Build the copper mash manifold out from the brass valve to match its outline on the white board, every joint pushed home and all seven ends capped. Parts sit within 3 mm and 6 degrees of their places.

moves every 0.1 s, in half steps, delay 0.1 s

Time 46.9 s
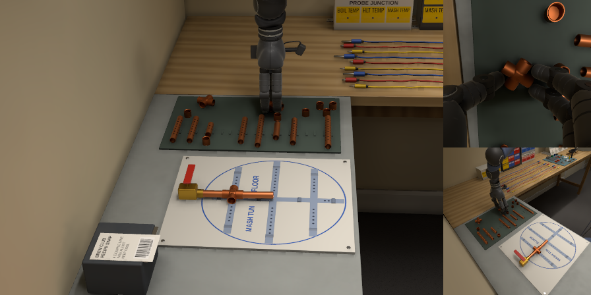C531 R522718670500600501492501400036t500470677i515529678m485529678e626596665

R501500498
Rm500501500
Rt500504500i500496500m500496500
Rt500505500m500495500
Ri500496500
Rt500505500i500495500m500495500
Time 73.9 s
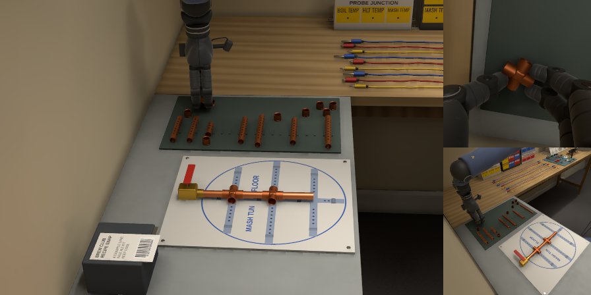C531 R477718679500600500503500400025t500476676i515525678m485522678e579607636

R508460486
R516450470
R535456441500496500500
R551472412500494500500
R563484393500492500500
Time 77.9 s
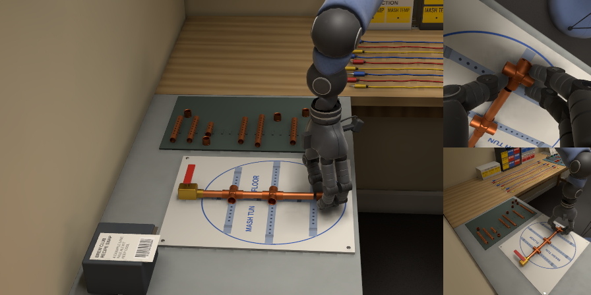C531 R542718566500600500536500407024t500476676i515525678m485522677e599588647

R494500499
R492500498
R491500500t500521492m500482493
R489500499
R487500499
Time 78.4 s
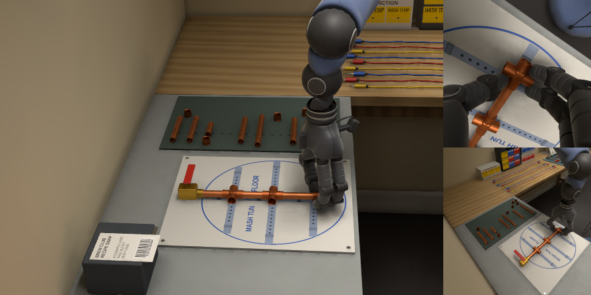C531 R541718566500600500536500407024t500476676i515525678m485522677e598588646

R484498500
R484498500
R485498498
R485498498
R484498500
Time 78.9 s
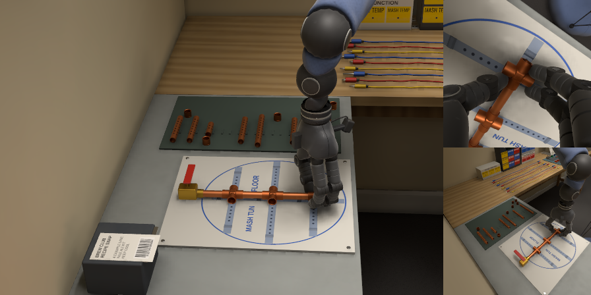C531 R538718566500600500536500407024t500476676i515525678m485522677e597589645

R484498500
R484498500
R482498499
R482498499
R482498499
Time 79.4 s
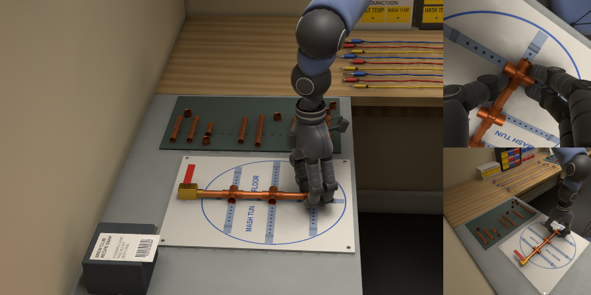C531 R536718567501600500536500407024t500477676i515526678m485522677e596589645

R479498500t500522491i500481494m500483494
R499498497500500500500
hold
R499500497501500503500
R499498497
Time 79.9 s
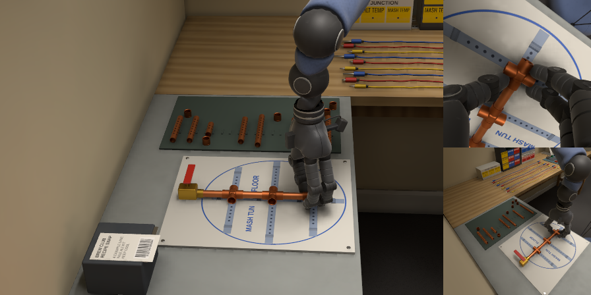C531 R535718567501600500536500407024t500478676i515527678m485524678e596589645

hold
hold
Rt500518493i500483495m500484495
R497496496t500507497i500493498m500493498
Rt500499500i500501500m500501500
R499494497t500498500i500502500m500502500
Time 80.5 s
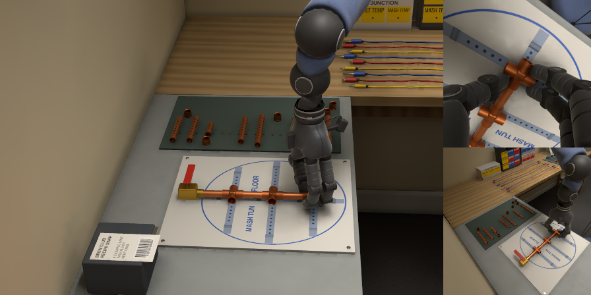C531 R535718567500600500536500407027t500477676i515527678m485525678e596589645

R499486497t500497500i500503500m500503500
R500476500t500497500i500503500m500503500
R499462513500496500500t500494500i500504500m500504500
R500454534500490500500i500502500m500503500
R500462571500474500500t500496501i500499500e557476529
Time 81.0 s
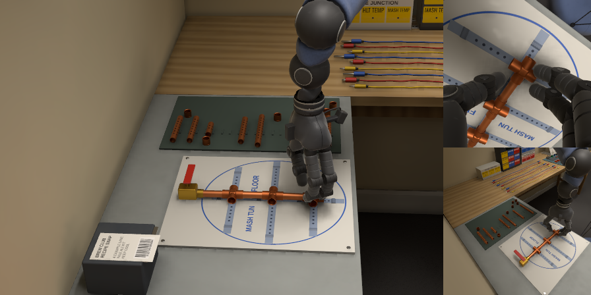C531 R535711570500600500539500408038t500471676i515533678m485530678e601585647

R500478600500456500500e570480539
R498490620502444501500
R497496622502440501500t500499500
R497498622502440501500
R496498623502440501500e560498531
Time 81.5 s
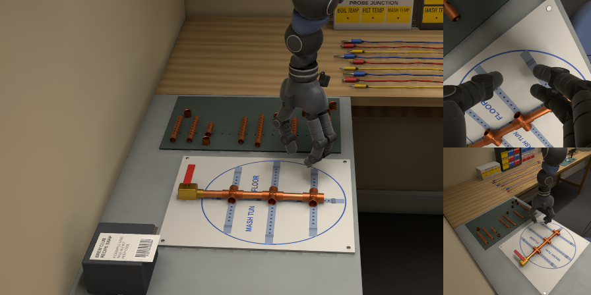C531 R534709603500600500580500440040t500468677i515531678m485530678e619582657

R498500624502440501500e554496525
R497500622502440501500e547496522
R499498614502444501500e539498517
R499498602502452501500e530500512
R497498576502468501500e520502509
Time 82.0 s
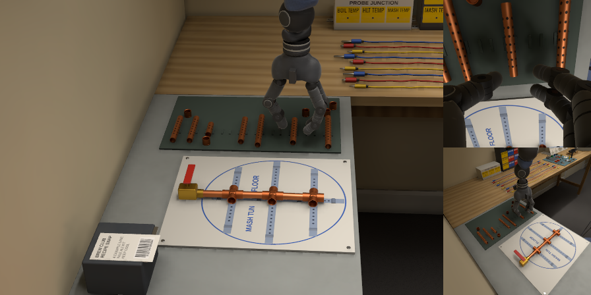C531 R534709631500600499598500481040t500468677i515531678m485530678e631581662

R497498551502484501500
R499496522
R500496504
hold
hold
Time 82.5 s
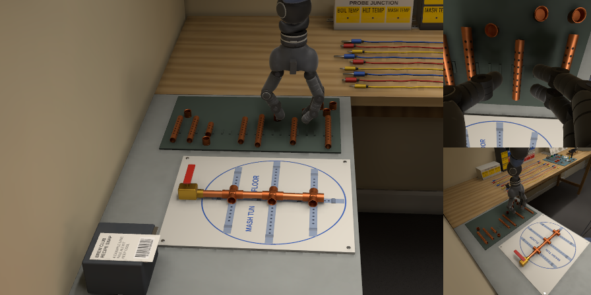C531 R533709638499600499599501488040t500468677i515531678m485530678e633581662

R501498498
Rt500505500i500495500m500495500
R501502498t500508500i500493500m500493500
R500504496t500506499i500495499m500495499
R500506496t500503500i500497500m500497500
R501506498t500505500i500495500m500495500e499526511
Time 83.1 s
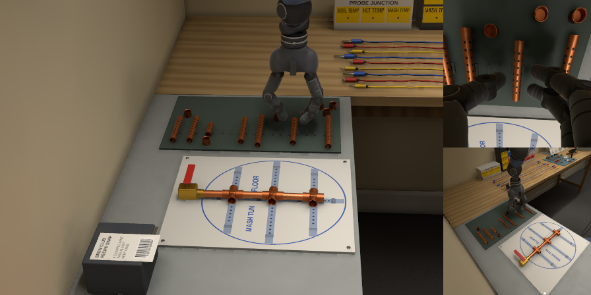C531 R533710638499600499599501488028t500475676i515525678m485525678e632582662

R501506498e501534514
R502510496t500501500i500499500m500499500e499534513
R502518496503500499500t500510497i500492498m500492498e492530510
R501528498t500501500i500498500m500498500e490524506
R501526498m500499500
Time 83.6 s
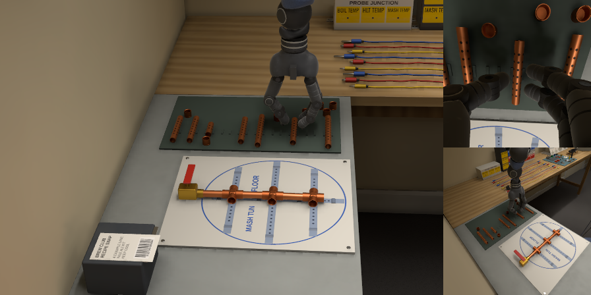C531 R533715638500600500599500488012t500483675i515518677m485518677e632588665

R499516497
R502506496
Rt500499500
hold
hold
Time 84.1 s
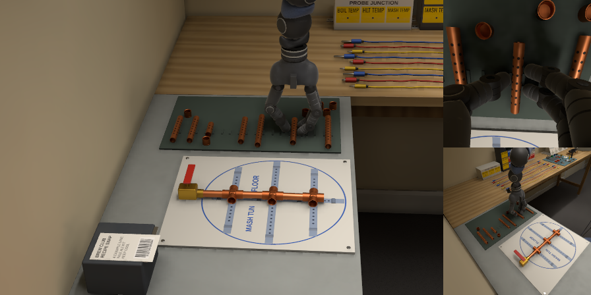C531 R533718638500600501599500488017t500479676i515519678m485519678e631589665

hold
Rt500504500i500496500m500496500
Ri500495500
Rt500504500i500495500m500496500
Rt500504500i500495500m500495500
Rt500499500i500500499
Rt500501499i500499499m500499499
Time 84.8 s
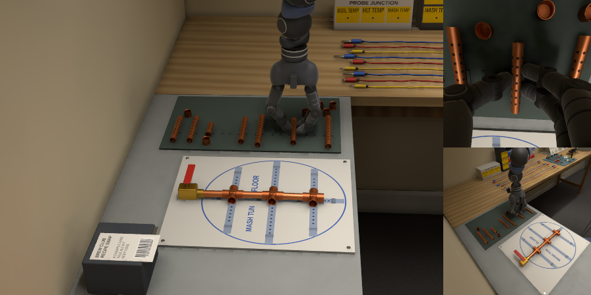C531 R533718638500600501599500488010t500483677i515515678m485515678e631589665

R499498497m500500499
hold
hold
R500496488
R498496478
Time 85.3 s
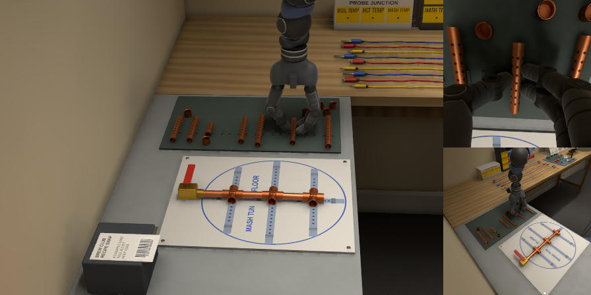C531 R533718638500600501599500488010t500483676i515515678m485516678e631589665

R495498459
R494498444
R494498437t500501500
R494498440
R495498456500502500500
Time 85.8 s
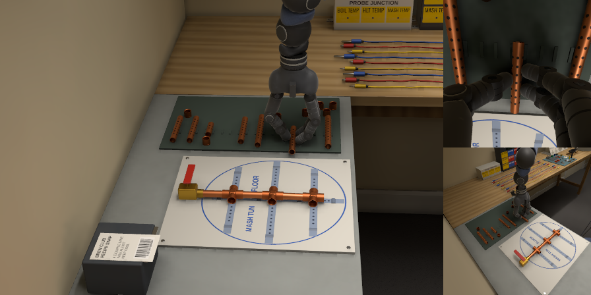C531 R532718624500600501599500488010t500483676i515515678m485515678e625589663

R498496471500508500500
R500496484500524500500e496504500
R502498492500540500500e500510504
R503498495500556500500e502516508
R503498495500566500500
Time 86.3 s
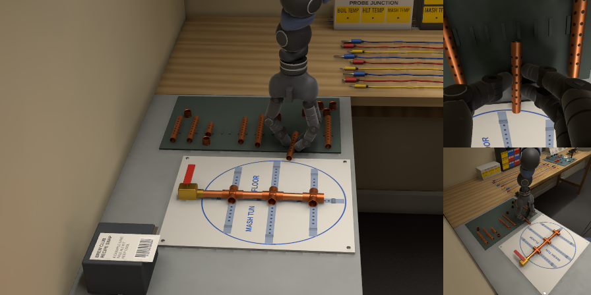C531 R532718621500600501590501456010t500483676i515515678m485516678e624591663

R504498493500572500500
R504498493500572500500e504520509
R504498493500572500500e502514505
R502498492500574500500
R502498492500574500500
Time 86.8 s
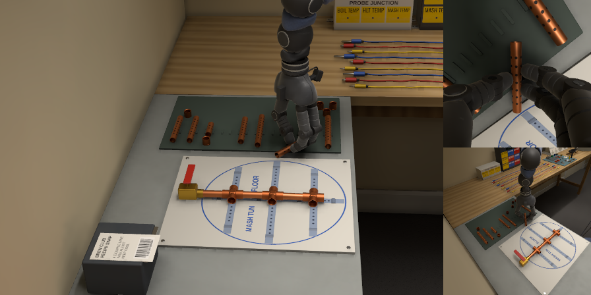C531 R532717620500600501550501414010t500483676i515514678m485516678e624595664

R504498493500572500500
R503498495500568500500e500516504
R501498494500564500500
R501498494500548500500e497494496
R500498496500530500500e496478491
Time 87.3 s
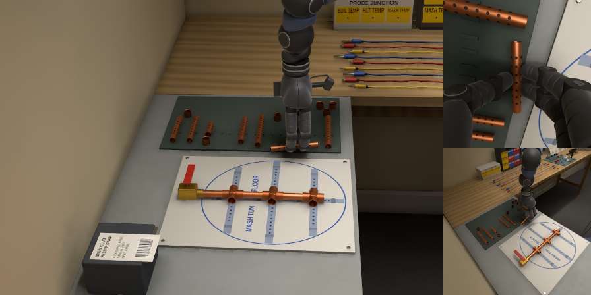C531 R533718619500600500493500400010t500483676i515514678m485516678e625597665

R500496496500514500500
hold
hold
R501498498
hold
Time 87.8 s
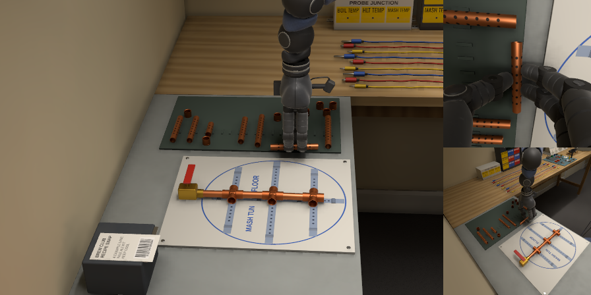C531 R533717618500600500489500401010t500483676i515514678m485516678e624594664

R502500496507498499500m500499500
R500500496514496499500t500499500i500501500m500501500
R499500493522494498500t500497500i500502500m500503500
R499502493524492497500i500503500e450474466
R499502493522494498500e454470463
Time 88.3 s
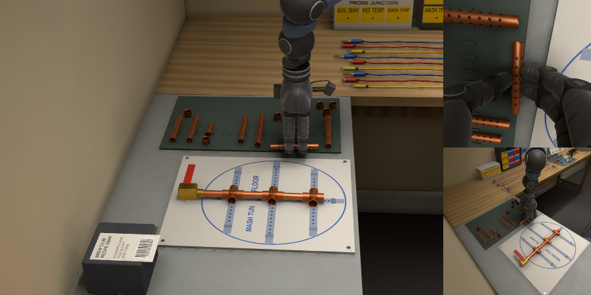C531 R533718618501599513493513401014t500481676i515516678m485518678e617591659

R501500494514496499500e466474470
R503502495507498499500i500502500e480476478
R501502498
Re493492492
hold
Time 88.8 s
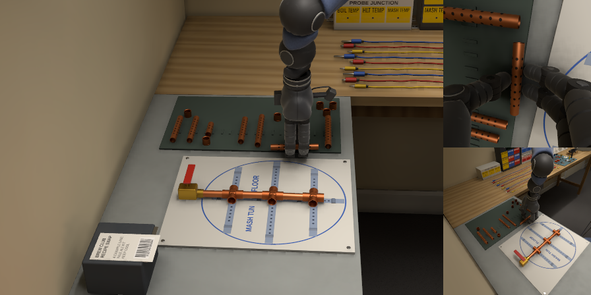C531 R533719618501598520495520402015t500480676i515518677m485518677e612584654

Ri500501501m500501501
hold
Rt500504500i500498501m500498501
Ri500497501m500497501
Rt500504500i500496500m500496500
Rt500503499i500499500m500499500
Rt500510496i500494498m500494498
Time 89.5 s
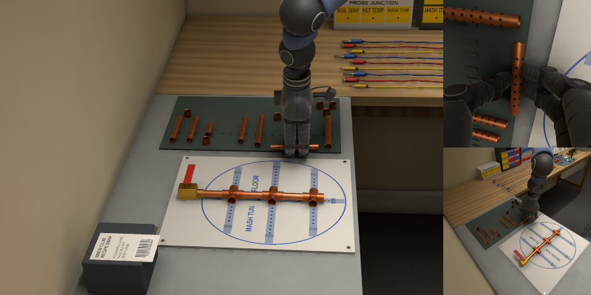C531 R533719618501598520495520402011t500482677i515516678m485516678e612584653

Rt500516492i500489495m500489495
Rt500517492i500487495m500487495
Rt500517493i500486495m500487495
Rm500487495
hold
Ri500487495
R501498498
R501488498
R499476497
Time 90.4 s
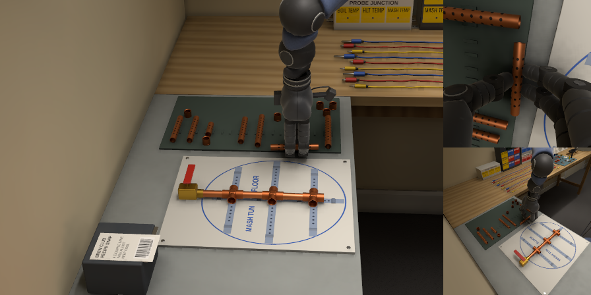C531 R533719618501598520495520402008t500484676i515515678m485515677e612583654

R491458500497506505500
R483448502490516510500
R470454509477536521500
R461466513463552530500
R459478516453560531500e609570576
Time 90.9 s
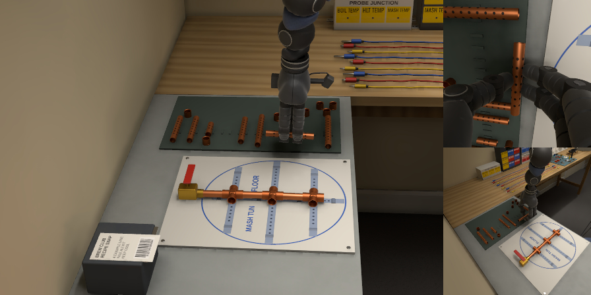C531 R527708619490599506471503404008t500484676i515515678m485515677e626586662

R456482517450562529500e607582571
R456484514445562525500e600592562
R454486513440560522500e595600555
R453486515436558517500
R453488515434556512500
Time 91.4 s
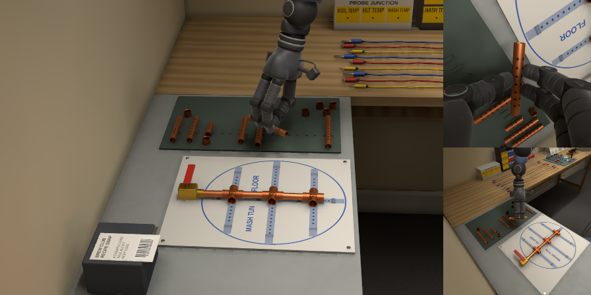C531 R514704622465589470431454444008t500484676i515515678m485515677e649607676

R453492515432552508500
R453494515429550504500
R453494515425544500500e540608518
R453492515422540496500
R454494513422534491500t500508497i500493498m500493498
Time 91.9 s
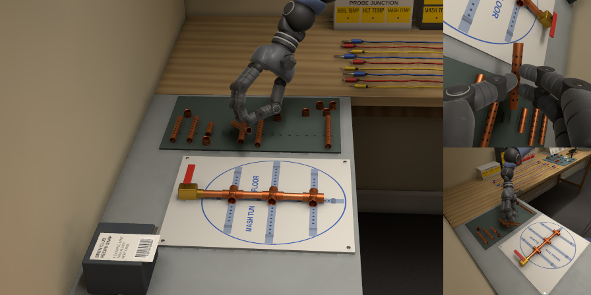C531 R503702626448563443421439506000t500495672i515507675m485507674e660633681

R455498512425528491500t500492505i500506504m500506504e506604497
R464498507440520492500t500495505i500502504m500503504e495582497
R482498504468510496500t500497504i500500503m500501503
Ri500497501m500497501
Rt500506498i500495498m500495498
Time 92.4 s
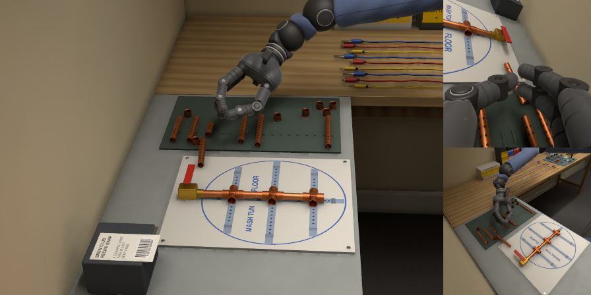C531 R494701628440538429421458545000t500491677i515509679m485510678e660648681

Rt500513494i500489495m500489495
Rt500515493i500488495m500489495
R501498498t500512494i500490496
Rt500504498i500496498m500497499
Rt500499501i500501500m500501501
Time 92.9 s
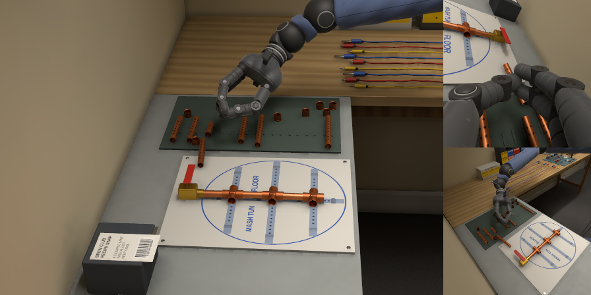C531 R494701628440537429421458545000t500493676i515506678m485507678e660648681

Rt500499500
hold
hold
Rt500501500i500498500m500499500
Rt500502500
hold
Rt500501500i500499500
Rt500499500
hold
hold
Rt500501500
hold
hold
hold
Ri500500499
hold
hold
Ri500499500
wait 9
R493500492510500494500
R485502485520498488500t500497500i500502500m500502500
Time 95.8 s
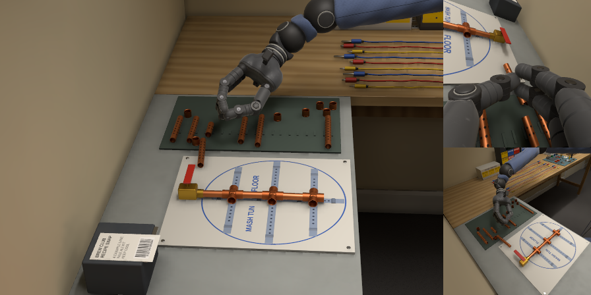C531 R494701628440539430421458544000t500493677i515506678m485506678e659647681

R474500477532496479500t500491500i500508500m500508500
R472504476543494471500t500487500i500513500m500513500
R471502475552492467500t500488500i500512500m500512500
R472504476553492465500
R472502476553492465500
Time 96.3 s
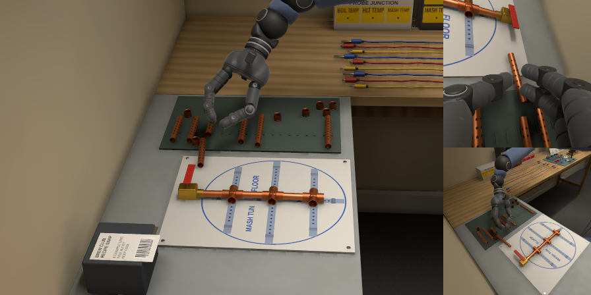C531 R488704623454570445411463527016t500480677i515518678m485518678e636625675

R474504477551492466500
R476504478546492466500
R476506478543492467500
R476504478541492470500e366426399
R478504479540492469500e370432387
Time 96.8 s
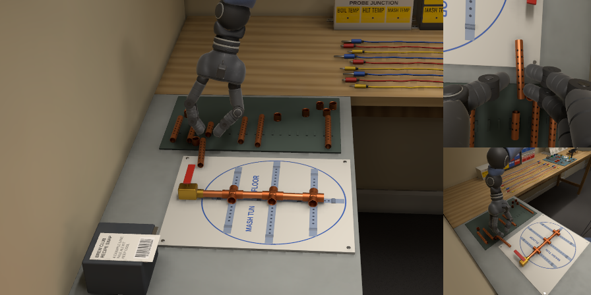C531 R482707619481595477402483510020t500478677i515520678m485520678e603603655

R479504479536494472500
R481506480528494479500
R485504485518496487500
R493502492508498493500
R498498495504500497500
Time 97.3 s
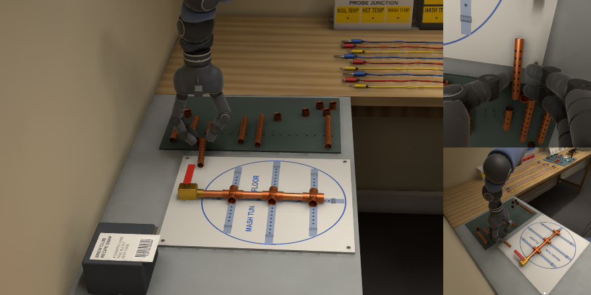C531 R478709616499600499400499502020t500478677i515520678m485520678e584595636

hold
hold
hold
R502508496t500501500
R502520496
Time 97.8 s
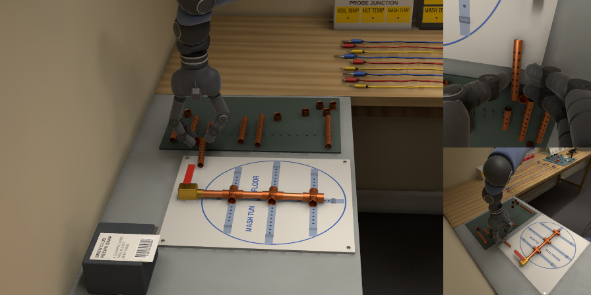C531 R478710615500600500400500502020t500478677i515520678m485520678e583595636

R502532496
R501534498
R501528498
R501516498
R502504496
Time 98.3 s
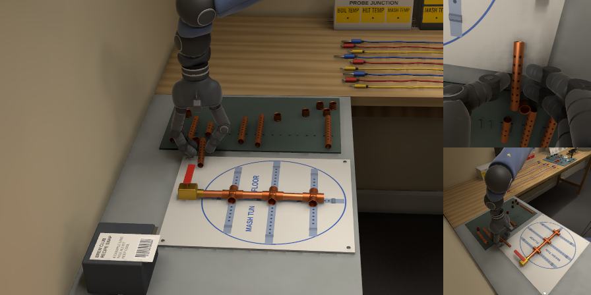C531 R478717616500600500400500502019t500479676i515520678m485520678e582600636

hold
hold
hold
R499498497501502498500
Rt500504500i500496500m500496500
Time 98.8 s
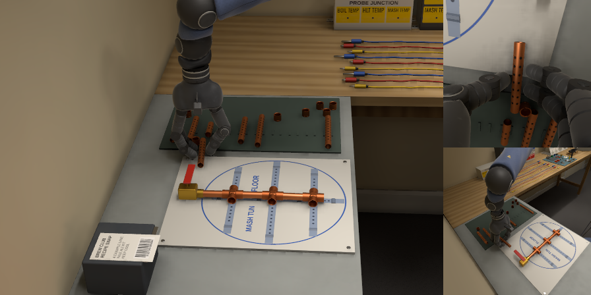C531 R478717615500600500400500503019t500479676i515520678m485520678e582600636

Rt500505500i500495500m500495500
Rt500505500i500495500
Rt500505500i500495500m500495500
Rt500499500i500495500m500495500
Rt500501499i500499499m500499499
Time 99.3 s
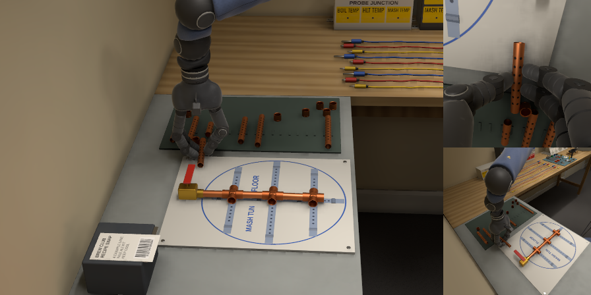C531 R478717615500600500400500503009t500482677i515515679m485515679e581600636

Rm500500499
Rt500503499
R503498499
R512498500
R520498502500498500500
